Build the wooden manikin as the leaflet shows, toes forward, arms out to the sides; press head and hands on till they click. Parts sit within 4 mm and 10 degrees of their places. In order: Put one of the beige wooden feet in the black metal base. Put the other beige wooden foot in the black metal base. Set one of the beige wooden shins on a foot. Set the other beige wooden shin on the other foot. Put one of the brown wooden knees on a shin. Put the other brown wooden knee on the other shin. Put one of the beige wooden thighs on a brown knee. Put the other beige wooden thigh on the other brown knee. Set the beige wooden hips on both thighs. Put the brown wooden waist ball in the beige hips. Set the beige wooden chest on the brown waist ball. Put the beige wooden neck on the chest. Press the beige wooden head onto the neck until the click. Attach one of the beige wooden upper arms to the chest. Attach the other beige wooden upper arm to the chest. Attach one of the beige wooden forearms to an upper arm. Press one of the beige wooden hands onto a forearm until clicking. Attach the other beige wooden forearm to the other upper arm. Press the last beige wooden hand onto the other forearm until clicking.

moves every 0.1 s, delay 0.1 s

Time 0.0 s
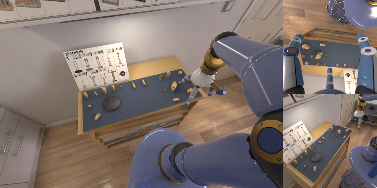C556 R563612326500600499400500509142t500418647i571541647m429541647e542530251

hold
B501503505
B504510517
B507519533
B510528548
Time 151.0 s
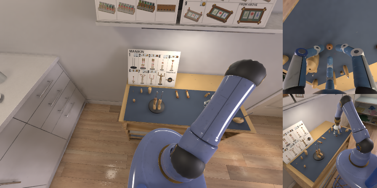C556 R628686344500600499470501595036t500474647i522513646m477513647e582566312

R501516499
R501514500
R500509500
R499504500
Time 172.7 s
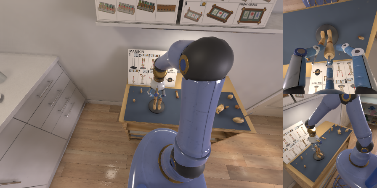C556 R526655354502600497427503568039t500473646i524514646m476514647e532539294

R500481499
R500474499501500501500
R500470500
R501468500
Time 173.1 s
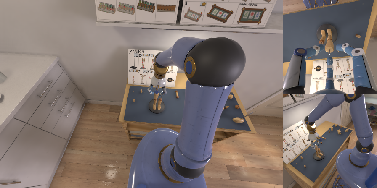C556 R525645354501600499427502568039t500473646i524514646m476514647e534536288

R500470500501500500500
R500476500
R500483500
R500491500
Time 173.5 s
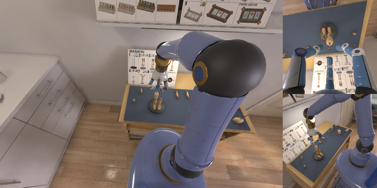C556 R526634354501600500427501568039t500473646i524514646m476514647e535534282

R500497500
hold
hold
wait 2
B500497500
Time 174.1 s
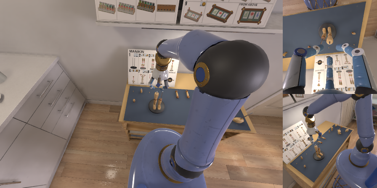C556 R526633354501600499427501568039t500473646i524514646m476514647e535533282

B500489500
B500477500
R502499500500500501500 B500466500
B500457500
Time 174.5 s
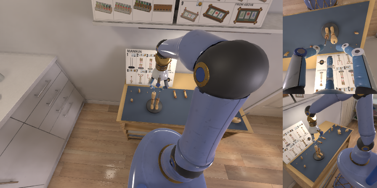C556 R526633354501600499427501568039t500473646i524514646m476514647e535533282

B500452500
B500449500
B500450500
B500454500
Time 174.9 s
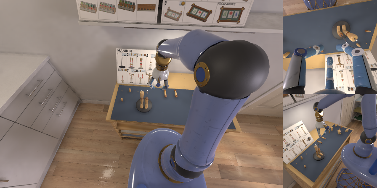C556 R525633354500600499427501568039t500473646i524514646m476514647e532533282

B500461500
B500471500
B500483500
hold
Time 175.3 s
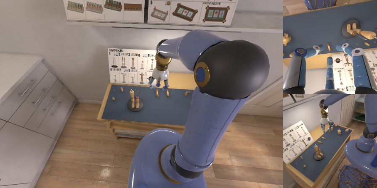C556 R525633354500600499427500568039t500473646i524514646m476514647e534533282

hold
hold
R501500500
hold
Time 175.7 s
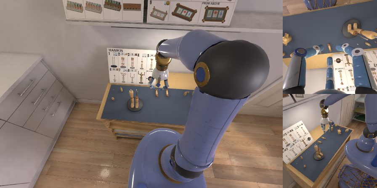C556 R525633354500600499427501568039t500473646i524514646m476514647e535533282

hold
R504502501t500497500i502501500m498501500
R509504503i503502500m497502500
R517507505t500497500
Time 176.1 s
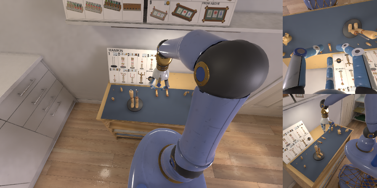C556 R527634354500600499426501568043t500470646i525514646m474515647e535534283

R525511507
R535516510
R543520512
R550523515
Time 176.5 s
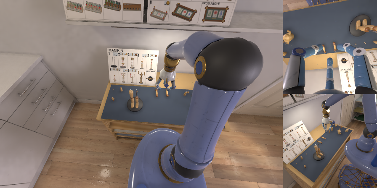C556 R544642359500600499426501568046t500469646i527515646m473516647e538536289

R554525516
R556525516
R556525516
R556526516
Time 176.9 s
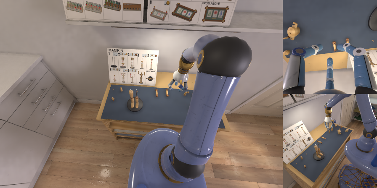C556 R565652365500600499426501568046t500469646i527515646m473516647e546542301

R556526516
R556526516
R556525516
R552524515
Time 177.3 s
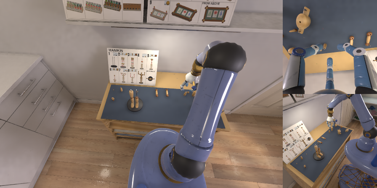C556 R589663372500600498426501568046t500469646i527515646m473516647e559554313

R547522514
R538518512
R529513509
R520509506
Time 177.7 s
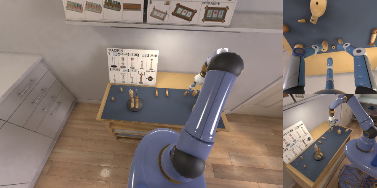C556 R605671376500600498426501568046t500469646i527515646m473516647e569565319

R512505504
R505502502
hold
hold
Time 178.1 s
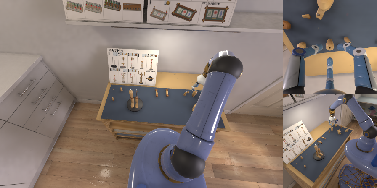C556 R609672377500600499426501568046t500469646i527515646m473516647e571567320

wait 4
R501499500
hold
hold
hold
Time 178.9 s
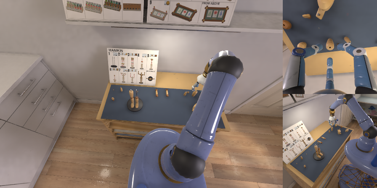C556 R609672378500600499426501568046t500469646i527515646m473516647e571567320

R500502500
R500506501
R501513501500499500500
R501519501
R500522500
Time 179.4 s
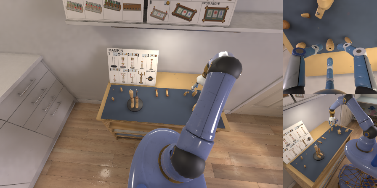C556 R609677378500600499426501567046t500469646i527515646m473516647e572570321

R500520500
R500514499
R500507500
hold
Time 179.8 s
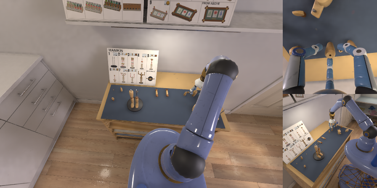C556 R609683378500600499426501567046t500469646i527515646m473516647e573573323

R500500500
hold
hold
Rt500505500i496498500m505497500
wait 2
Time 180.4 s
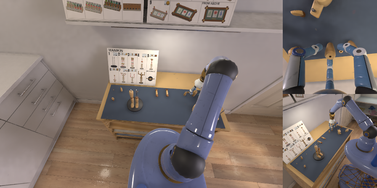C556 R609684378500600499426501567040t500473646i525514646m476514647e573573323

Rt500505500i496498500m505497500
Rt500505500i496498500m505497500
Ri496498500m505497500
Rt500505500i496498500m505497500
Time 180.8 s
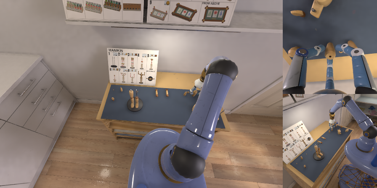C556 R609684378500600499426501567029t500478646i521512646m481511647e573573323

Rt500505500i496498500m505497499
Ri496498500m503498499
Rt500502499i496498499m505497498
Rt500505497i492495496m509495496
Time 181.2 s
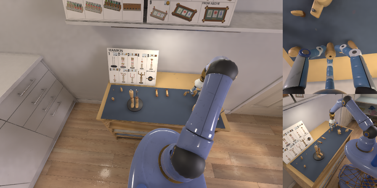C556 R609684378500600499426501567025t500480647i519511647m483510647e573573323

Rm510494495
R500499500t500506497
R500497500m508495496
R500494500m508496496
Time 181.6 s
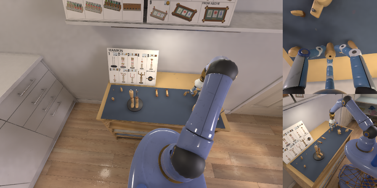C556 R609683378500600499426501567024t500480646i519511646m484509647e573573323

R500491500
R500487499
R498483499
R493479499500499501500
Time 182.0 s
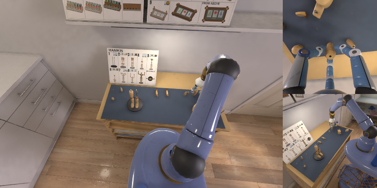C556 R608677378500600499426501567024t500480646i519511646m484509646e572570321

R485477497500497501500e487483494
R476476495500495500500e481478492
R466475494500494500500
R458475493499492500500
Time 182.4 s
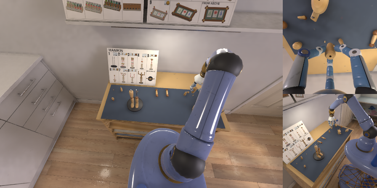C556 R599668376500600500422500562024t500480646i519511646m484510646e565560317

R451475491499490500500
R445476490499490500500
R443476489499489501500
R443476489499489501500
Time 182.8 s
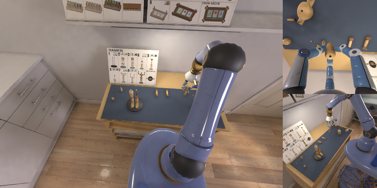C556 R574656371500600500412500548024t500480646i519511646m484510646e554549309

R442475489499489501500
R442475489499489500500
R442476490500489500500i492496496m507495497
R442476490500489501500
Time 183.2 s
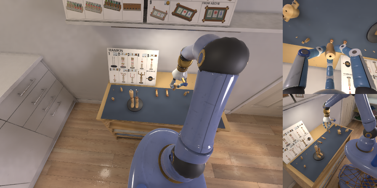C556 R553647367501600500406501535024t500480646i519511646m484509646e544541299

R442476489499489501500
R443476489499489501500
R443476490499489500500
R443476490499489500500
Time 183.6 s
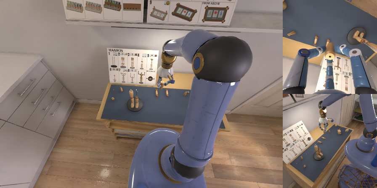C556 R525635363501600500402501518024t500480646i518511646m483509647e537537291

R443476490499489501500
R445477490500489501500
R450479491500490501500
R457482492500492501500
